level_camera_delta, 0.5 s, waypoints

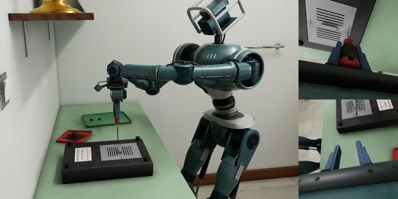R -158 428 1736, 19 65 -74, -97 -1 -26, 36. L -150 449 1479, 0 100 0, -19 0 98, 31. Base. Camera 659, 0 25 97, 100 1 0

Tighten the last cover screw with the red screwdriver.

R499500499 L500506501501634500469 B500500500
